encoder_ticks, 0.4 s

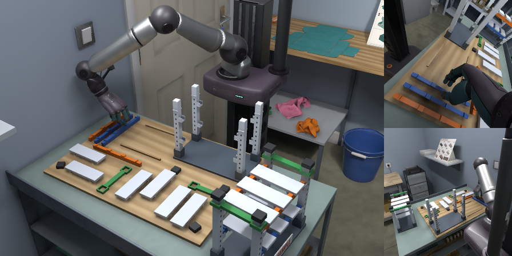R joints 25 59 -25 67 35 89 -144, 464 -277 75, -16 -13 -98, -6 99 -12, 18, tips 15 30 125, 24 64 126, 6 64 125, -10 40 66, -21 39 60. Torso joints 733. Base. Camera 1461 785 969, -68 -49 -55, -57 82 -2
2332,2717,1766,2810,2443,3061,405,18,15,30,125,24,64,126,6,64,125,-10,40,66,-21,39,60,733,0,0,2048

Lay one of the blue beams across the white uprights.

2338,2753,1779,2808,2448,3027,396,18,15,30,125,23,64,125,6,63,126,-10,40,66,-21,39,60,733,0,0,2048
